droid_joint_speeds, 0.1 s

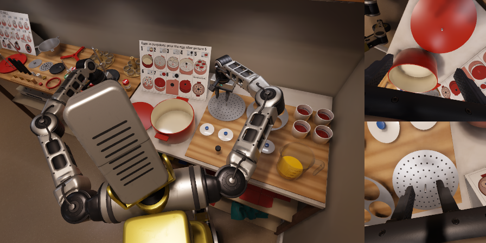R joints 107 43 -117 69 -73 81 -124, 543 -324 139, -1 0 -100, 56 83 0, 40. L joints 107 28 -105 55 124 -88 -75, 566 174 230, -6 -31 -95, 98 -18 0, 110. Torso joints 378. Base. Camera -163 -129 964, 59 2 -81, -12 -99 -12

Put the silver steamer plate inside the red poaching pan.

[-0.38, -0.27, 0.06, -0.87, 0.10, -0.07, -0.36, 0.64, 0.00, 0.01, 0.00, 0.01, 0.00, 0.00, 0.00, 0.00, 0.000, 0.000, 0.000, 0.00]
